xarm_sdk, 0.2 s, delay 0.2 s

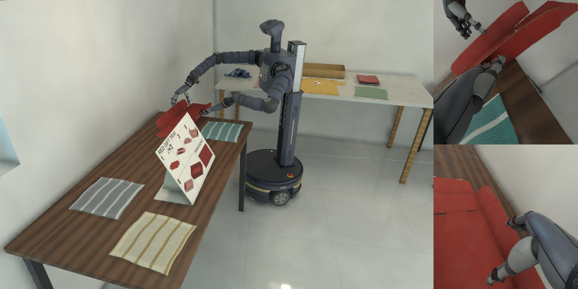R 725 -6 885, 7 13 -99, 98 18 9, 96, tips 15 -12 123, 21 104 125, 4 107 125, -12 106 121, -28 104 102. L 505 116 802, 12 -7 -99, -83 54 -14, 28, tips 56 -104 74, 26 -141 100, 4 -153 102, -18 -144 97, -40 -121 88. Base. Camera 919 1997 1703, -19 -85 -50, -97 22 -1
right.set_servo_cartesian([725.1, -5.9, 885.5, 174.7, -6.7, 100.8])
right.set_gripper_position(850)
right.move_thumb(15.4, -12.3, 123.0)
right.move_index(21.1, 104.2, 124.7)
right.move_middle(4.1, 106.6, 125.2)
right.move_ring(-12.3, 106.5, 121.3)
right.move_little(-28.2, 104.2, 102.3)
left.set_servo_cartesian([504.6, 116.3, 802.4, -172.1, 0.0, -123.0])
left.set_gripper_position(250)
left.move_thumb(55.9, -103.9, 74.3)
left.move_index(26.2, -140.8, 100.4)
left.move_middle(4.4, -153.4, 102.0)
left.move_ring(-17.6, -144.4, 97.4)
left.move_little(-39.6, -120.6, 88.2)
base.move(0.0, 0.0, 0.0)

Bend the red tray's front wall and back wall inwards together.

right.set_servo_cartesian([730.6, -27.3, 887.5, 174.8, -8.9, 87.7])
right.set_gripper_position(846)
right.move_thumb(15.5, -11.6, 123.3)
right.move_index(21.3, 106.1, 124.5)
right.move_middle(4.1, 106.6, 125.3)
right.move_ring(-12.3, 106.7, 121.2)
right.move_little(-27.8, 104.0, 102.7)
left.set_servo_cartesian([504.5, 116.5, 802.1, -172.1, 0.0, -123.0])
left.set_gripper_position(247)
left.move_thumb(55.9, -104.0, 74.2)
left.move_index(27.1, -143.2, 97.1)
left.move_middle(4.4, -153.0, 102.2)
left.move_ring(-17.5, -144.4, 97.8)
left.move_little(-40.2, -123.0, 85.0)
